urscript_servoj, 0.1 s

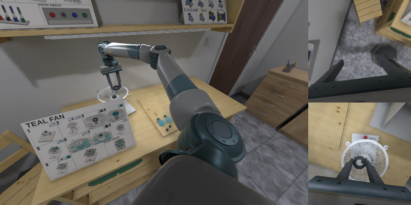R joints 102 47 -101 66 -82 92 -143, 710 -457 201, -1 0 -100, 31 95 -1, 51. L joints 14 116 5 111 121 -98 21, 379 533 385, 0 0 -100, 0 -100 0, 128. Torso joints 672. Base. Head -56 40. Camera 103 -69 607, 43 -63 -64, -83 -56 0
servoj([1.7814, 0.8248, -1.7557, 1.1565, -1.4302, 1.6073, -2.5031]) # right
rq_move(154) # right
servoj([0.2452, 2.0253, 0.0856, 1.9302, 2.1117, -1.7163, 0.3635]) # left
rq_move(0) # left
set_torso([0.672])
set_base([0.000, 0.000, 0.0000])
set_head([-0.9706, 0.6985])

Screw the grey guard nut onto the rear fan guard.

servoj([1.7546, 0.7414, -1.7422, 1.0503, -1.4340, 1.6047, -2.7165]) # right
rq_move(174) # right
servoj([0.2469, 2.0247, 0.0850, 1.9303, 2.1126, -1.7171, 0.3636]) # left
set_base([0.000, 0.000, -0.0003])
